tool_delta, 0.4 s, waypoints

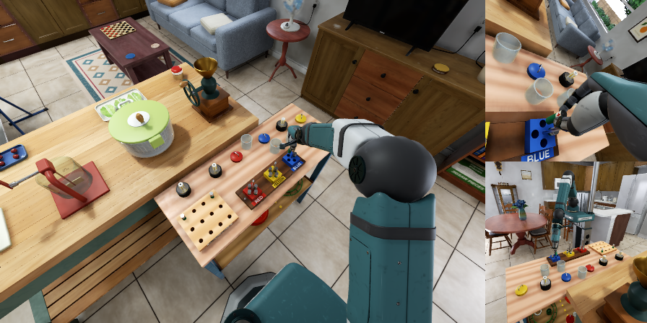R 206 695 531, 5 100 1, -5 -1 100, 2, tips 15 34 124, 16 58 125, 7 45 63. Base. Head 50 57. Camera 805, 0 84 54, 100 0 0

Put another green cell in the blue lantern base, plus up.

R500499519499500500498t501510497i502491497m500500500 B500500500
